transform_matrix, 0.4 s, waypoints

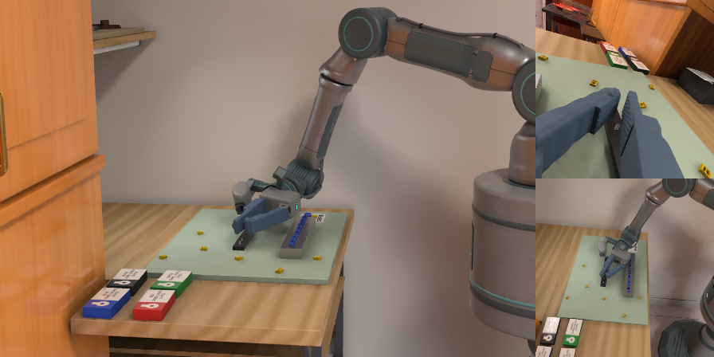R 628 144 56, 13 97 -23, 99 -12 7, 8. Base. Camera -244 1725 536, 44 -87 -21, -89 -45 -1
matrix: -0.044 0.990 0.132 0.628 0.233 -0.118 0.965 0.144 0.971 0.073 -0.226 0.056; gripper: 0.008
base: 0.000 0.000 0.000

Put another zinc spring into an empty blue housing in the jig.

matrix: -0.043 0.989 0.140 0.633 0.234 -0.126 0.964 0.146 0.971 0.074 -0.226 0.049; gripper: 0.009
